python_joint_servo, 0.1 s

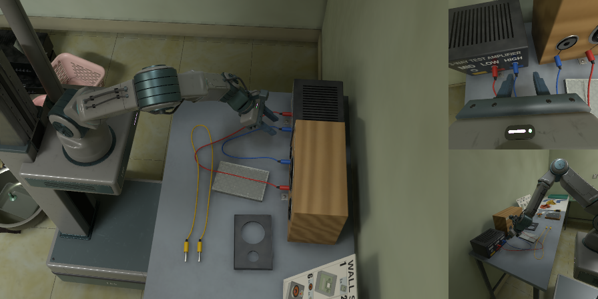R joints 19 46 48 120 -121 45 -59, 619 130 892, 67 -4 -74, -6 -100 0, 42. Torso joints 518. Camera 602 -754 2252, -8 50 -86, 99 11 -3
arm.servo_j([0.334, 0.808, 0.830, 2.093, -2.113, 0.782, -1.033])
arm.gripper.move(0.042)
torso.move(0.518)

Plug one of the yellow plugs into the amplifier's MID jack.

arm.servo_j([0.407, 0.725, 0.849, 2.204, -2.030, 0.851, -0.917])
